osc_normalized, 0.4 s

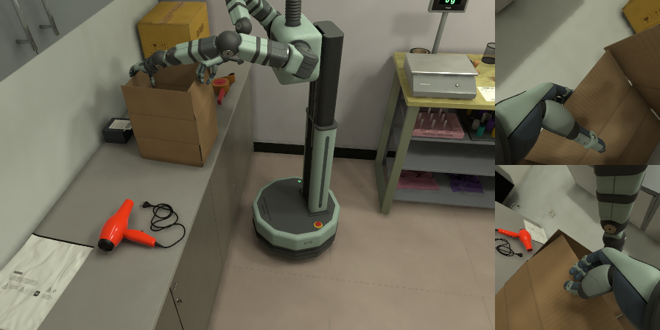R 449 86 1164, 38 22 -90, 86 26 43, 12, tips 12 27 105, 18 51 105, 4 51 105, -10 51 102. L 705 -36 1151, 20 -31 -93, -73 59 -35, 81, tips 13 10 103, 18 -89 104, 4 -89 105, -10 -90 102. Base. Camera 499 1515 1895, -11 -76 -64, -98 18 -4

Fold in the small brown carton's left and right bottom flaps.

[0.286, -0.172, -0.200, -0.072, 0.115, -0.158, 0.69, 0.000, 0.000, 0.000, 0.000, 0.000, 0.000, 0.000, 0.000, 0.000, 0.000, 0.000, 0.000, -0.291, 0.211, -0.043, 0.272, 0.301, -0.038, -1.00, 0.000, 0.000, 0.000, 0.000, 0.000, 0.000, 0.000, 0.000, 0.000, 0.000, 0.000, 0.000, 0.000, 0.000, 0.000]
